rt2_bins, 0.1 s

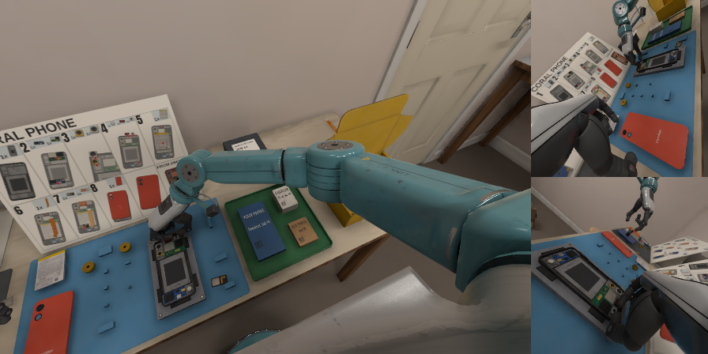R 453 86 20, -6 2 -100, -2 100 3, 5, tips 18 32 106, 18 59 108, 6 45 63. L 331 400 99, 0 0 -100, -82 57 0, 40, tips 15 -9 116, 15 -85 116, 6 -43 74. Base. Head -23 52. Camera 127 -30 587, 57 -24 -78, -39 -92 0

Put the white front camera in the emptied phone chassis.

0 127 121 132 120 133 127 211 127 124 127 127 133 128 128 127 131 128 128 128 128 128 128 149 128 128 128 128 128 128 128 128 128 128 128 128 128 128
